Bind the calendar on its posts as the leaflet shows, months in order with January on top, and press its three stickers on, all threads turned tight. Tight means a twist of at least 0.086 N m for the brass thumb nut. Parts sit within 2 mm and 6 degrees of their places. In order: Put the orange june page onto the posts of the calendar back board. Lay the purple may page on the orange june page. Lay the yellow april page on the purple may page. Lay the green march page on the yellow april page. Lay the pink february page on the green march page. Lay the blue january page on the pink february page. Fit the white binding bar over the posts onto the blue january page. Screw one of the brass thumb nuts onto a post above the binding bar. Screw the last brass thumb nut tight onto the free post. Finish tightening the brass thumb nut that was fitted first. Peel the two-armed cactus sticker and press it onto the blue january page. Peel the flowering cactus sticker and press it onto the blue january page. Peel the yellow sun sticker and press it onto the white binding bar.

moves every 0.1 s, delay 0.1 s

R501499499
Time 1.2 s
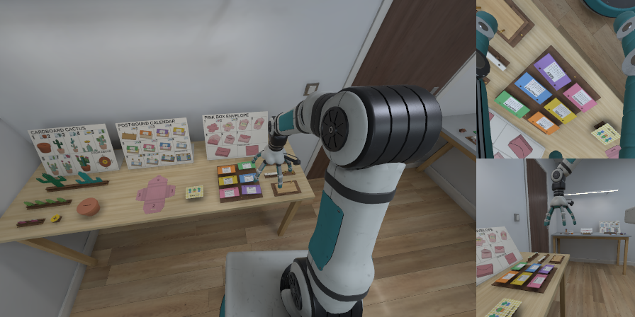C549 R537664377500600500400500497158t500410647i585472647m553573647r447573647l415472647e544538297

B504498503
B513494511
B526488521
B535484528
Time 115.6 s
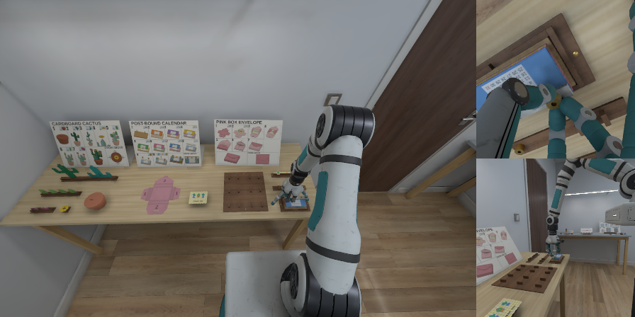C549 R570722376500600500497500600010t500487646i596469642m508509646r493513647l406470643e561568333

R501500497500552501500i499500500
R501500497500553501500
R502500497499553501500i499500500m495497497l502501501
R501500497499552500500i497501501
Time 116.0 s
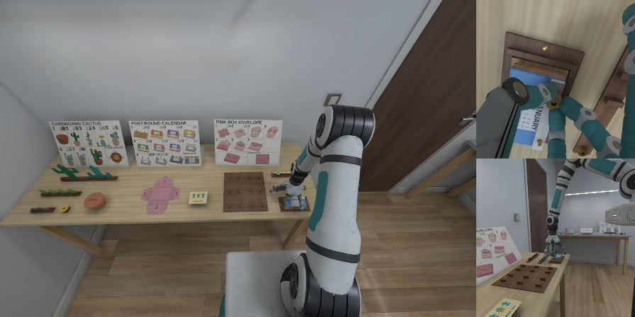C549 R570722376500600501568499573010t500487646i593470644m507509646r493512647l410470645e561567333

R501500496499552500500
R500500496500553500500
R500500496500553500500
R500501497500552501500
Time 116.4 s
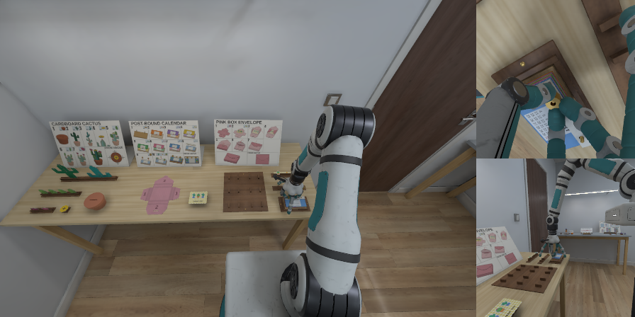C549 R570722376500600501600500504010t500486646i590471645m507509646r493512647l411471645e561567333

R500501497500552501500
R500500497499553500500
R499500497499553500500
R499500497500552500500
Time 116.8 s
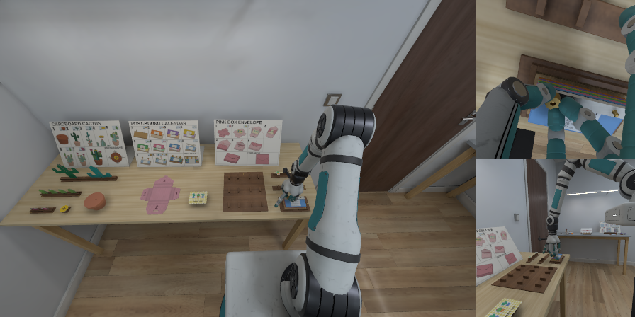C549 R570722376500600500574500432010t500486646i590471645m507509646r492511647l411471645e561568333

R499500498500552500500
R499500498500549500500
R499500498500531500500
R499499499500512500500i499500500m497498498r503488494
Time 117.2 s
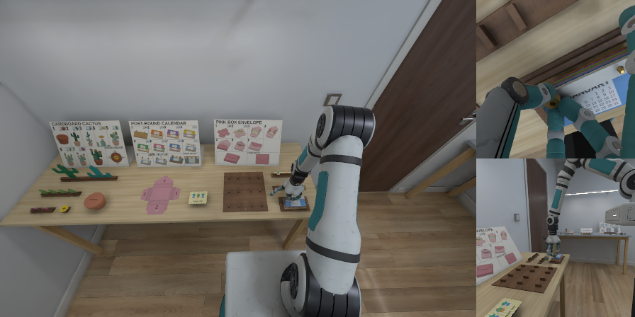C549 R570723376500600500507500400010t500486646i590471645m506509645r492511647l411471645e561568333

hold
hold
Rt500508496r504489494
R500499499500497500500t500504498m499499499r502495497
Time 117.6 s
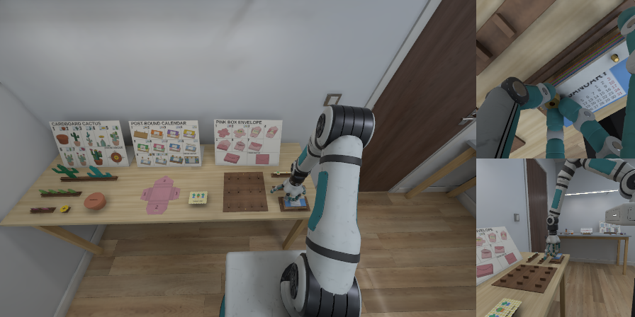C549 R570723376500600500496500400010t500486646i589471645m506509645r491511647l411471645e561568333

R500499499500492500500t500499500m501500500r501500500
R500499499500475500500r500501500
R499499499500457500500t500499500m501501500r499501500
R499499499500448500500
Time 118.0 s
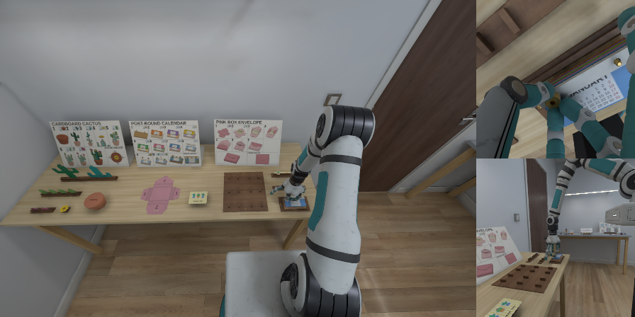C549 R570723376500600500513500401012t500484647i589471645m507510646r492512647l411471645e561568333

R500499499500446500500t500499500i502500499m501502500r498502500l498499499
R501499499500445500500t500497499m502502499r498503500
R501499499500446500500m502502499
R500499499500446500500
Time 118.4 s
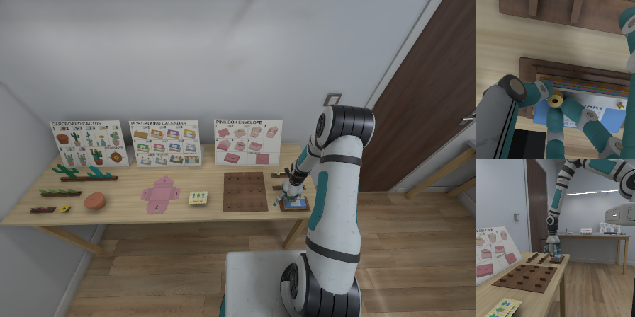C549 R570723376500600500580500440016t500483647i590471644m508512646r490513647l410471645e561568333

R500500499500446500500t500500501i510496495m501502501l490497494
R500500499500446500500t500501500i515495492m501501501l487496492
R501499499500446500500i517494489m501501501l485495490
R501499499500446500500i512496491l488496491
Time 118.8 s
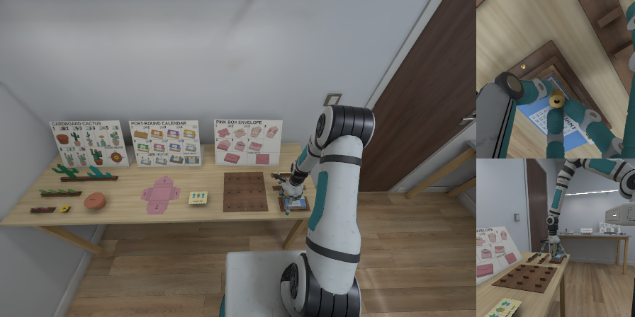C549 R570723375500600500599500516020t500481647i598468640m510514646r489515647l402468641e561568333

R501499499500446500500i508497493l490497492
R500499500500446500500i505498495
R500499500500446500500i504499497l496499496
R500499499500446500500m501501501l498499498
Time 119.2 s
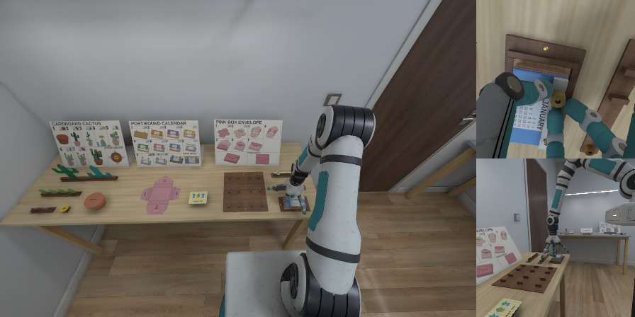C549 R570723376500600500557500582020t500482646i610464631m510514646r489515647l389464631e561568333

R500499499500446500500
R501499499500446500500
R501500499500445500500
R500500499500445500500
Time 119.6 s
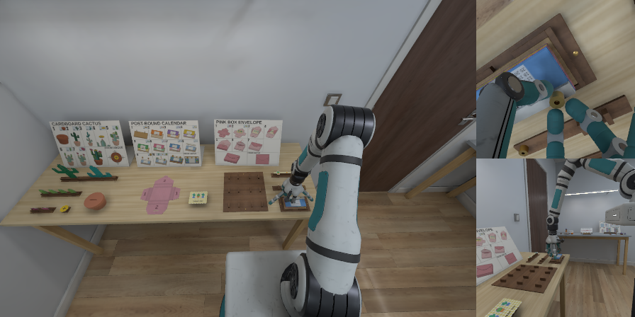C549 R570722376500600500481500598021t500482646i613463629m511515647r489515647l387463629e561568333

R500499499500446500500
R500499499500446500500
R500499499501446500500
R500499499501446500500
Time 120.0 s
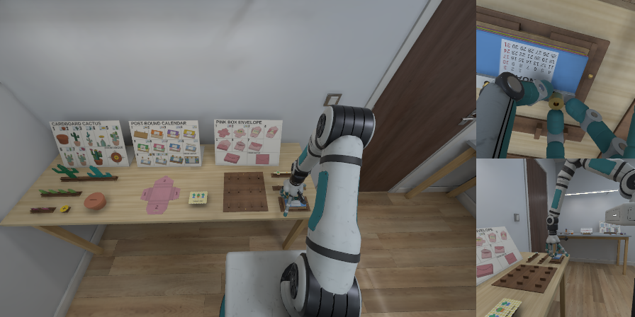C549 R570723375500600500416500554021t500482646i613463629m511515647r489515647l387463629e561568333

R501499499500446499500
R501499499500446499500
R500499499500446500500
R500499499500446500500
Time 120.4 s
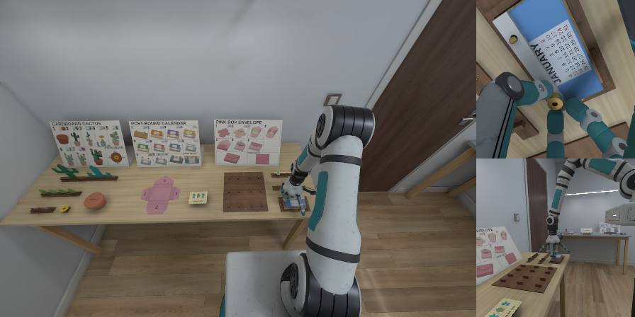C549 R570723375500600500403500476021t500482646i613463629m511515647r489515647l387463629e561568333

R500499499500450500500
R500499499500469500500
R501500499500489500500
hold
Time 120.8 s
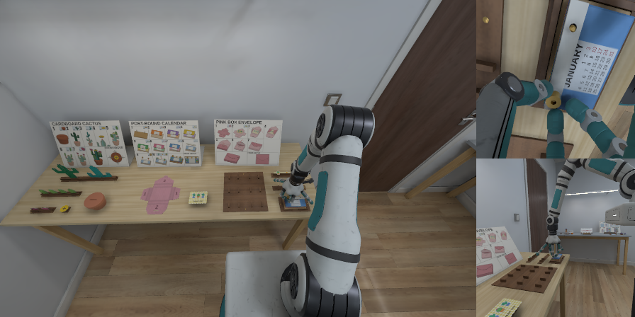C549 R570722375500600500438500421021t500482646i613463629m511515647r489515647l387463629e561568333

hold
R500499499501502501500t500501501m499498500r502498500
R500499499501503501500t500504501m497496500r504496500
R500499499500504500500t500505500m497495500r504495500
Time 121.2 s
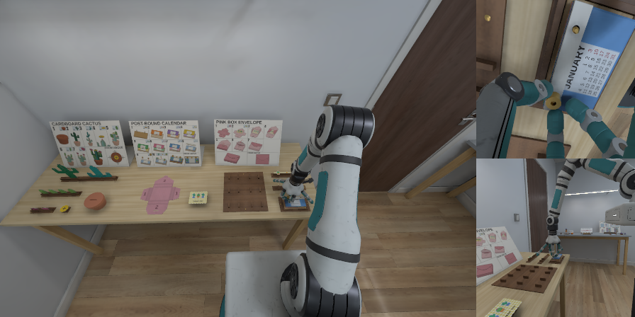C549 R570723375500600500439500421020t500482646i613463629m511515647r489515647l387463629e561568333

R500499500500507500500t500506500m497495500r504495500
R500499500500524500500t500501499m496495499r501498499
R501499499500543500500m496495499r500499499
R501500499500552500500t500504498m498499499r501496498
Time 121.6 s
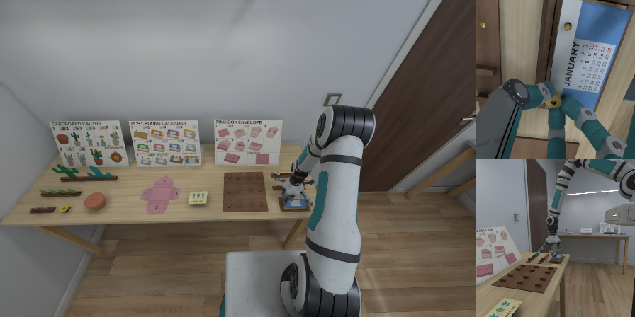C549 R570723376500600500426500433012t500485648i613463629m508510647r493512648l387463629e561568333

R501499499500554500500t500508497i498501501m498498498r504493497l502501502
R500499500500554500500t500511495i495502504m496496496r505490495l505502505
R500500499500554500500t500511494i494502505m495494495r506488493l506502505
R501500499500553500500i494502505l506502505
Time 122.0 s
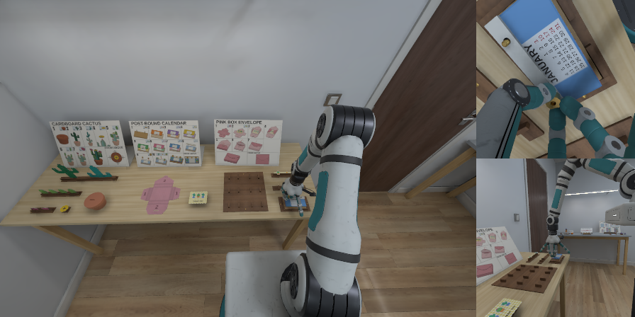C549 R570723376500600500400500505011t500487647i610464631m507509647r493513648l389464630e561568333

R501499499500553500500t500510495i494502505r504488494l506502505
R501499499500554500500t500509495i494502505l506502505
R501499499500554500500i494502504m494494495l506502504
R501499499500554501500i494502504l506502504
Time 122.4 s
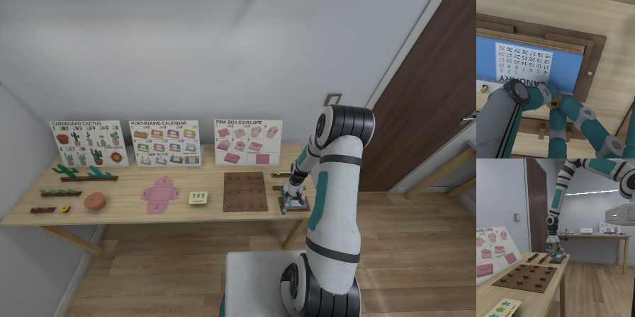C549 R570723375500600500434500575010t500487647i604466636m508509647r494513648l396466636e561568333

R502500499500554501500i493502504l506502504
R502500498500554500500i493502504m494494496l507502504
R502500498500553500500i493502504m493494496r504487494
R501499498500553500500i493502503
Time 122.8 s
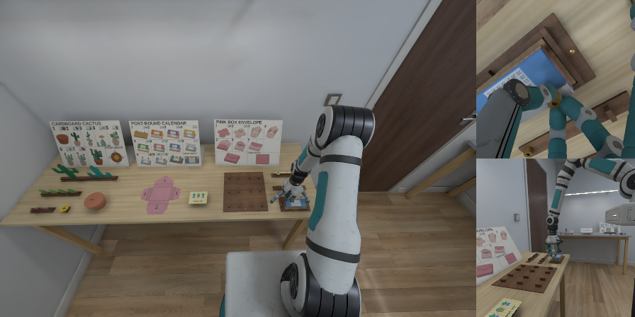C549 R570723376500600500508500600010t500487647i596469641m508509647r494513648l403469641e561568333

R501499498500554501500i495502503r503487494l504501502
R502500497499554501500
R502500496499554500500m493496496r498484494l504501502
R502500496499554500500m494495496l503501501
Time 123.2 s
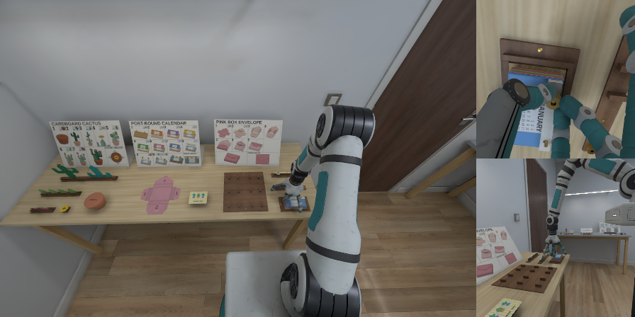C549 R570722376500600501576500565010t500487647i590471645m508508647r499515647l408470644e561568333

R501500495499554500500t501510495r493484495
R501501495499554501500r500491496
R500501495500554501500t500509496
R500501495499554500500
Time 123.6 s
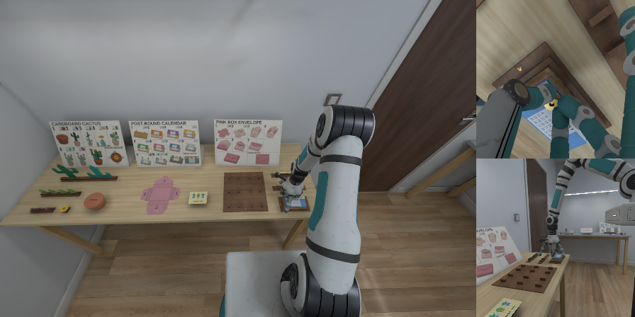C549 R570722376500600501600500490007t500487647i589471645m507506646r498512647l411471645e561568333

R499501495499554500500r500490496
R499501496499554500500
R499501496499554500500
R499501496500553500500
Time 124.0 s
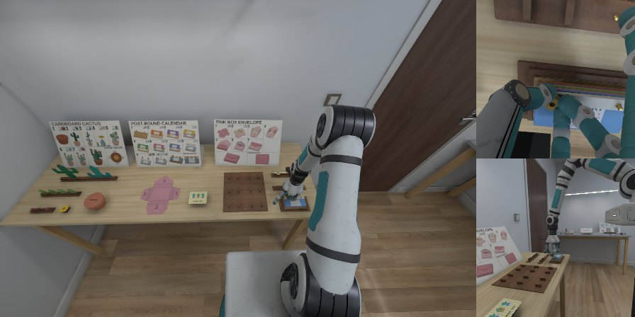C549 R570722376500600501562501422007t500488647i589471645m508506646r500512646l411471645e561568333

R499500497500550500500
R499500497499532500500
Rm496497497r498491496
hold
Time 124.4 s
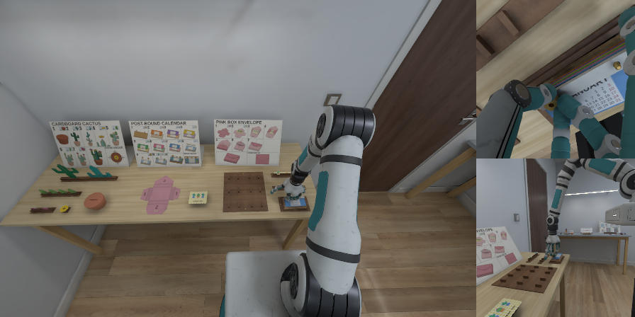C549 R570723376500600500501500400006t500488647i589471645m507505645r500512646l411471645e561568333

R499500498500500500500
hold
R499499498
Rt500507496m497498498r500494498
